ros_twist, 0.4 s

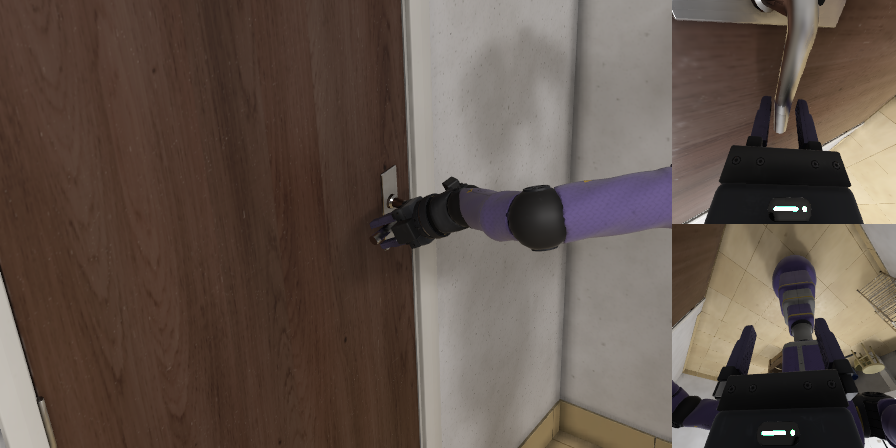R 344 59 1184, 0 0 -100, 0 -100 0, 68. L 352 574 1014, 56 66 -50, -33 -37 -87, 28. Camera -1052 761 1861, 86 -7 -50, -12 -99 -7

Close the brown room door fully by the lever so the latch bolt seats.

right_twist: {linear: {x: 0.001, y: 0.001, z: -0.001}, angular: {x: 0.00, y: 0.00, z: 0.00}}
right_gripper: {position: 0.068}
left_twist: {linear: {x: -0.010, y: -0.014, z: 0.010}, angular: {x: 0.00, y: 0.01, z: 0.01}}
left_gripper: {position: 0.060}
